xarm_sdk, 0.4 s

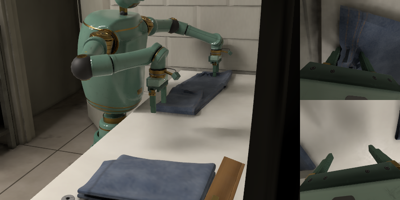R 390 -355 149, 0 -1 -100, 0 -100 1, 110. L 413 611 15, 2 -7 -100, 1 -100 7, 58. Base. Camera 921 -1752 700, -35 87 -33, 93 36 -4
right.set_servo_cartesian([389.9, -354.8, 149.1, 179.6, 0.2, 0.0])
right.set_gripper_position(850)
left.set_servo_cartesian([413.3, 611.1, 14.9, 176.2, -0.9, 0.5])
left.set_gripper_position(448)
base.move(0.0, 0.0, 0.0)

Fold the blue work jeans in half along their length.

right.set_servo_cartesian([390.3, -354.4, 149.2, 179.6, 0.2, 0.0])
left.set_servo_cartesian([413.7, 604.2, 11.5, 175.2, -0.4, 0.5])
left.set_gripper_position(356)
base.move(0.0, -0.1, 0.0)
